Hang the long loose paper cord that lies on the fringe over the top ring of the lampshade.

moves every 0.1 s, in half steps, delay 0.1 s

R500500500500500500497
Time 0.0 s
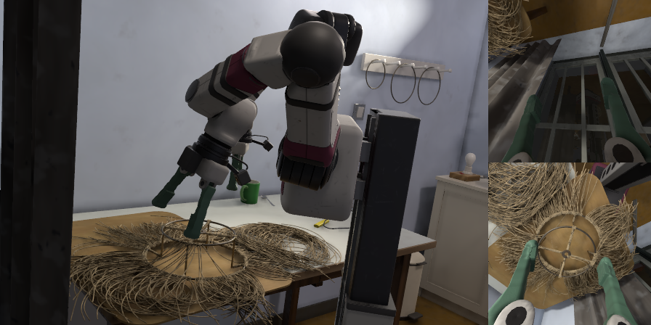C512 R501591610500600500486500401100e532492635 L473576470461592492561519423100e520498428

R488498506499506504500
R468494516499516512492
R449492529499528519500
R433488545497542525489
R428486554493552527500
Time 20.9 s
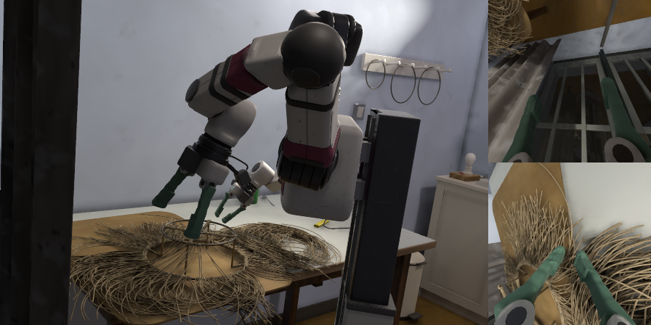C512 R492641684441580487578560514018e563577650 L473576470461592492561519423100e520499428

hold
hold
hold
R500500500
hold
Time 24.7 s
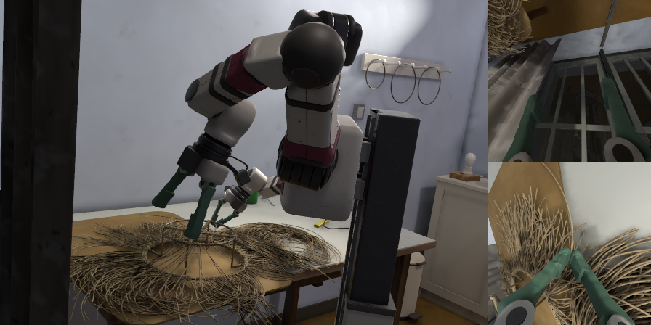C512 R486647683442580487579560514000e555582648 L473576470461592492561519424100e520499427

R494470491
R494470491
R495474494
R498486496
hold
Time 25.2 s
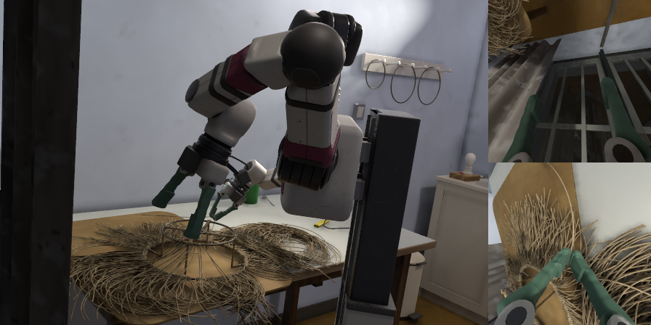C512 R485639681442580487579560514000e559577650 L473576470461592492561519424100e520499427

hold
R500500500
hold
hold
hold
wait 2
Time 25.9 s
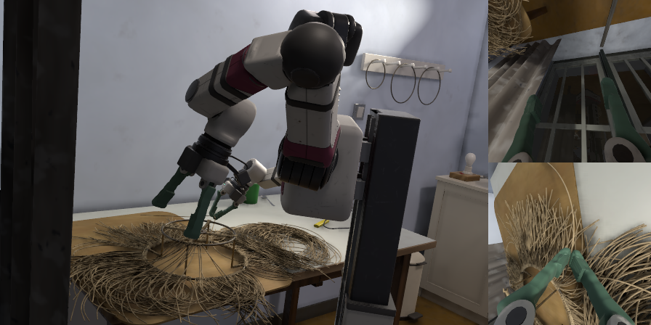C512 R485639681442580487579560514000e559577650 L473576470461592492561519424100e520499427

hold
hold
hold
hold
hold
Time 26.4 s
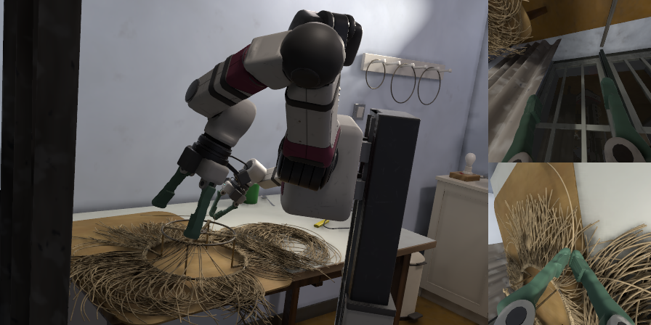C512 R485639681442580487579560514000e559577650 L473576470461592492561519423100e520499427

hold
hold
hold
hold
hold
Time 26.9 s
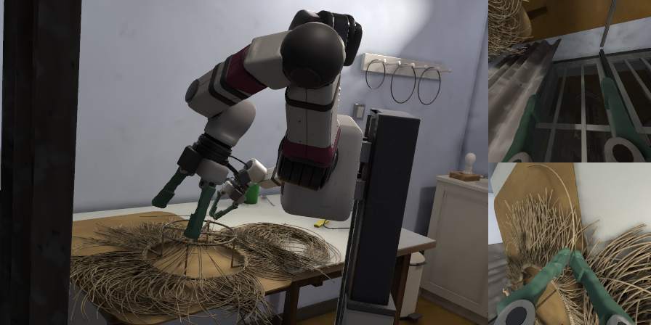C512 R485639681442580487579560514000e559577650 L473576470461592492561519424100e520499427

hold
hold
hold
hold
hold
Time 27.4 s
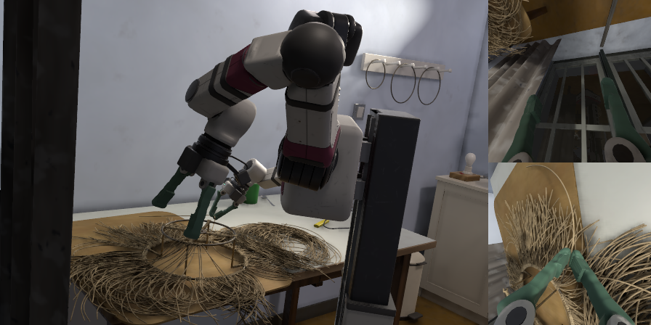C512 R485639681442580487579560514000e559577650 L473576470461592492561519424100e520499427

hold
hold
hold
hold
hold
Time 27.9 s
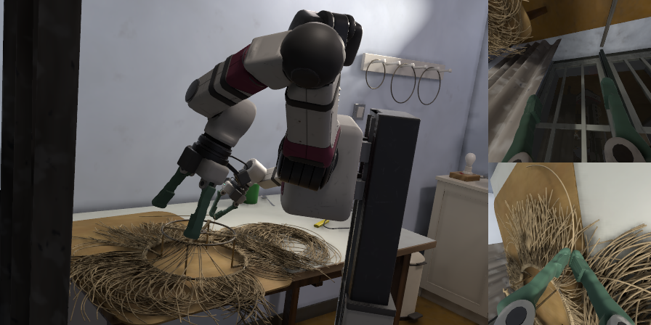C512 R485639681442580487579560514000e559577650 L473576470461592492561519424100e520499427

hold
hold
hold
hold
hold
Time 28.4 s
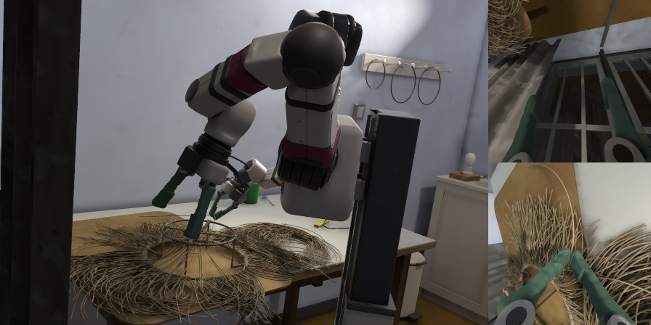C512 R485639681442580487579560514000e559577650 L473576470461592492561519424100e520499427

hold
hold
hold
hold
hold
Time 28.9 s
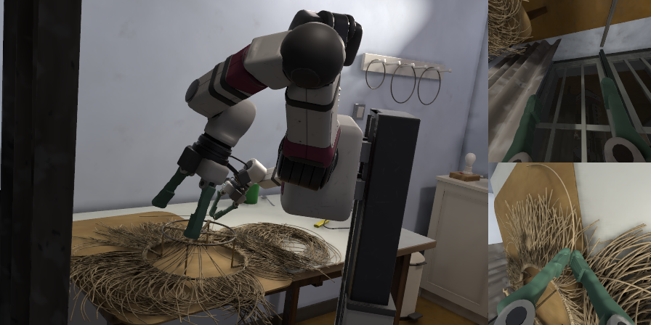C512 R485639681442580487579560514000e559577650 L473576470461592492561519424100e520499427

hold
hold
hold
hold
hold
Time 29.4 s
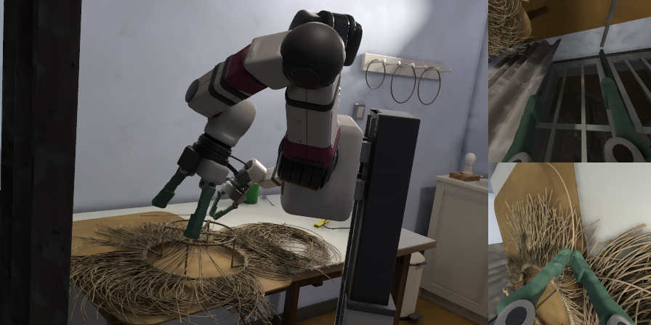C512 R485639681442580487579560514000e559577650 L473576470461592492561519423100e520499427

hold
hold
hold
hold
hold
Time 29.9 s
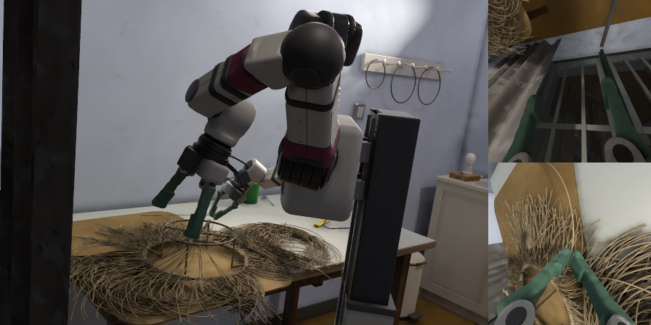C512 R485639681442580487579560514000e559577650 L473576470461592492561519424100e520499427

hold
hold
hold
hold
hold
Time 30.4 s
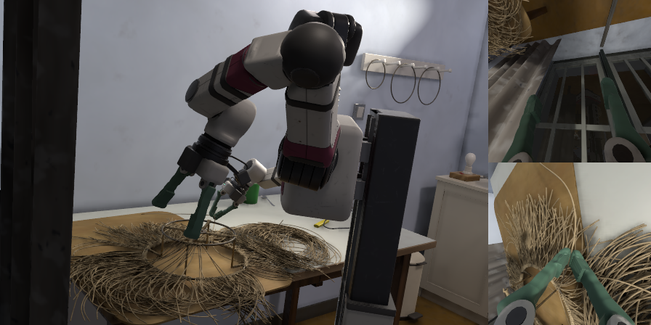C512 R485639681442580487579560514000e559577650 L473576470461592492561519424100e520499427

hold
hold
hold
hold
hold
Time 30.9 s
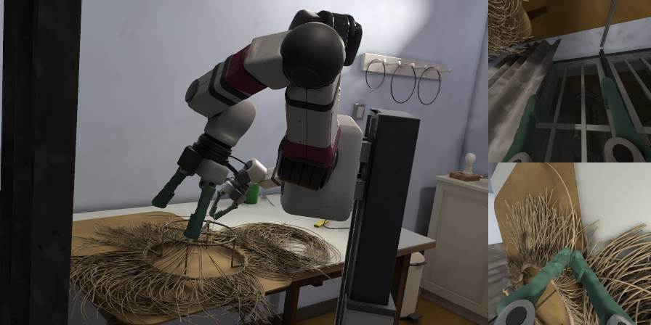C512 R485639681442580487579560514000e559577650 L473576470461592492561519424100e520499427

hold
hold
hold
hold
hold
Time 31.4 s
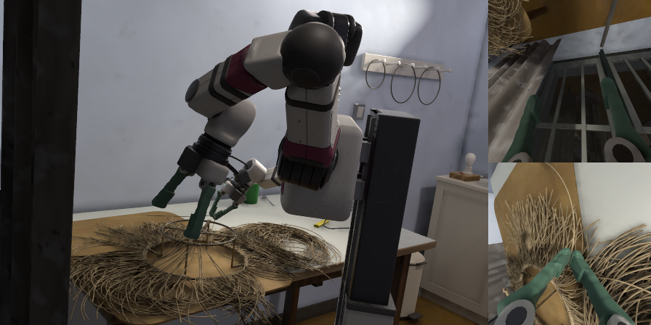C512 R485639681442580487579560514000e559577650 L473576470461592492561519424100e520499427

hold
hold
hold
hold
hold
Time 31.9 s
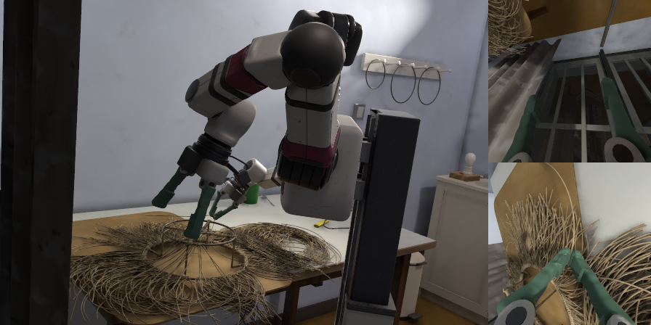C512 R485639681442580487579560514000e559577650 L473576470461592492561519424100e520499427

hold
hold
hold
hold
hold
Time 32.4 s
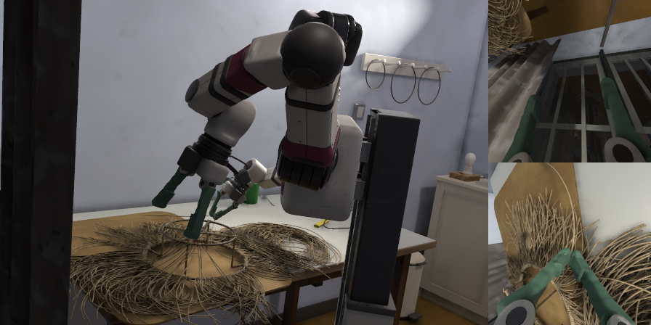C512 R485639681442580487579560514000e559577650 L473576470461592492561519424100e520499427

hold
hold
hold
hold
hold
hold
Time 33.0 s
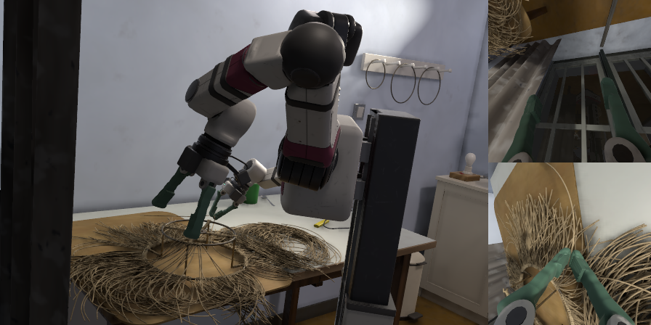C512 R485639681442580487579560514000e559577650 L473576470461592492561519424100e520499427

hold
hold
hold
hold
hold
hold
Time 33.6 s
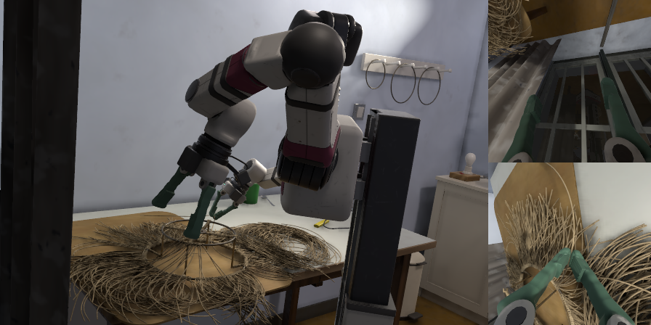C512 R485639681442580487579560514000e559577650 L473576470461592492561519424100e520499427

hold
hold
hold
hold
hold
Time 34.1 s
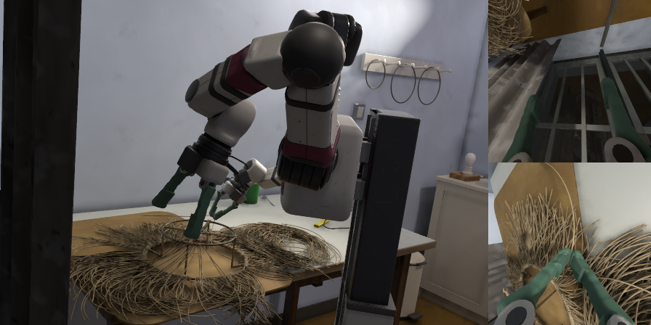C512 R485639681442580487579560514000e559577650 L473576470461592492561519424100e520499427

hold
hold
hold
hold
hold
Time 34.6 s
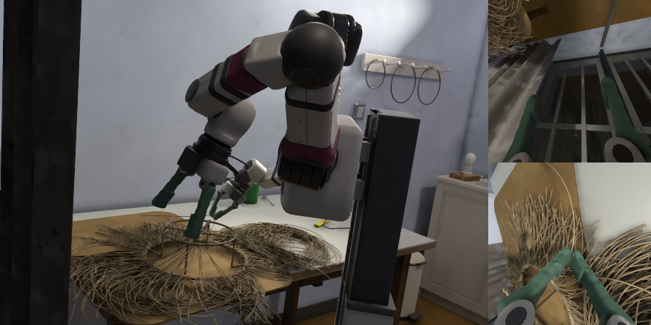C512 R485639681442580487579560514000e559577650 L473576470461592492561519424100e520499427

hold
hold
hold
hold
hold
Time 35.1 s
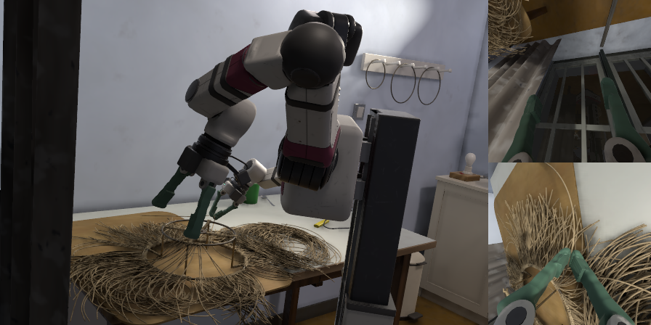C512 R485639681442580487579560514000e559577650 L473576470461592492561519424100e520499427

hold
hold
hold
hold
hold
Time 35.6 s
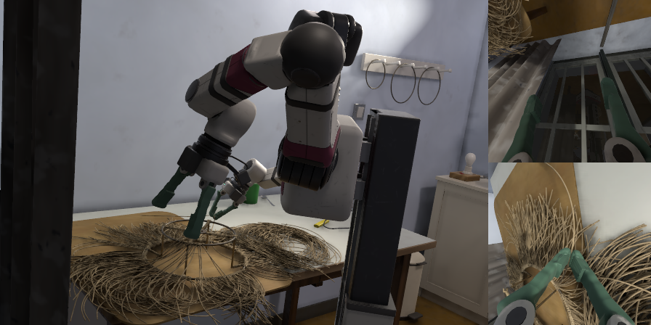C512 R485639681442580487579560514000e559577650 L473576470461592492561519424100e520499427

hold
hold
hold
hold
hold
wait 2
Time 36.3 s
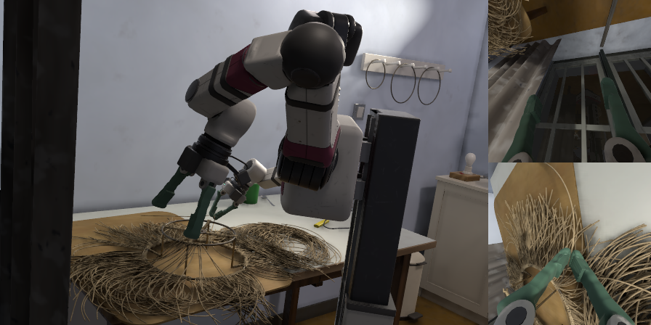C512 R485639681442580487579560514000e559577650 L473576470461592492561519424100e520499427

hold
hold
hold
hold
hold
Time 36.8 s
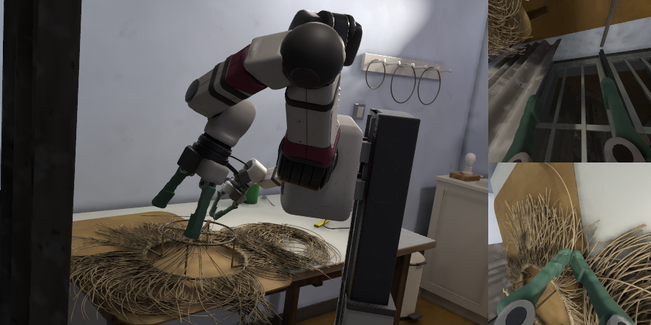C512 R485639681442580487579560514000e559577650 L473576470461592492561519424100e520499427

hold
hold
hold
hold
hold
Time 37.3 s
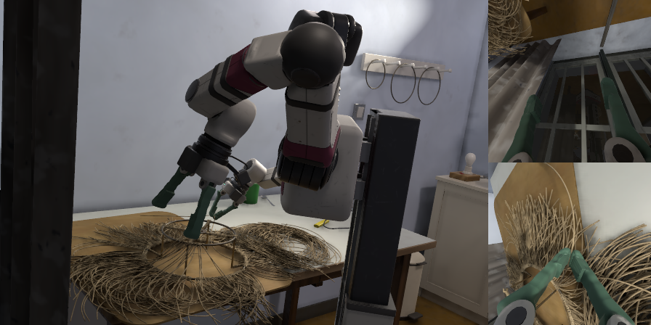C512 R485639681442580487579560514000e559577650 L473576470461592492561519424100e520499427

hold
hold
hold
hold
hold
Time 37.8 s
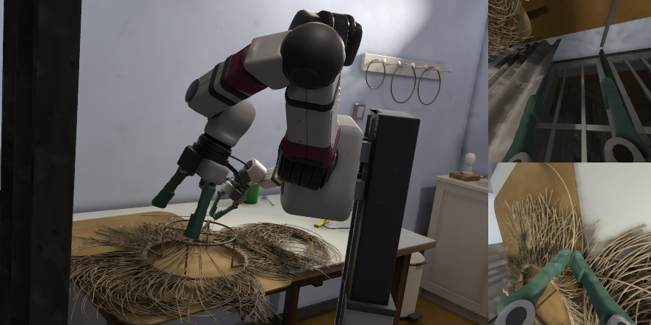C512 R485639681442580487579560514000e559577650 L473576470461592492561519424100e520499427

hold
hold
hold
hold
hold
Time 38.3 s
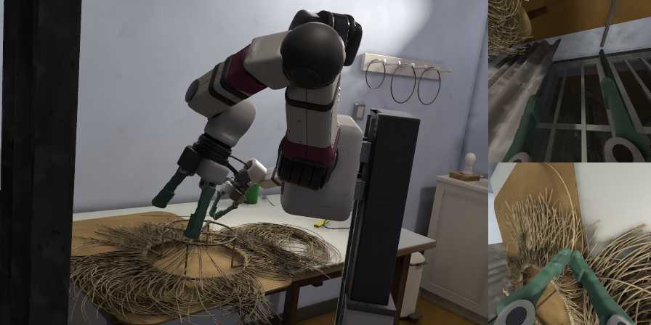C512 R485639681442580487579560514000e559577650 L473576470461592492561519424100e520499427

hold
hold
hold
R498496499502500501500
R497484490503492512500
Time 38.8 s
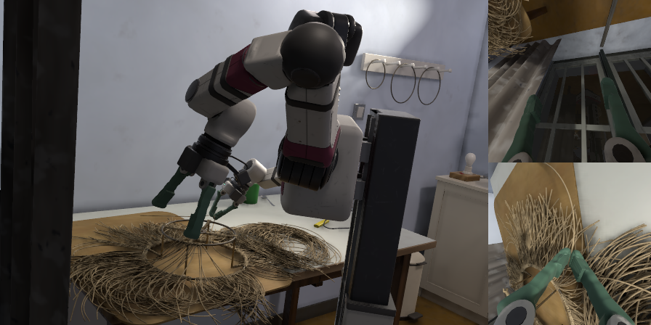C512 R485639681442580487579560514000e559577650 L473576470461592492561519424100e520499427

R497472483505480521500
R497468480507476525500
R495466479507476528500
R494466478504476528500
R494466478506476526500
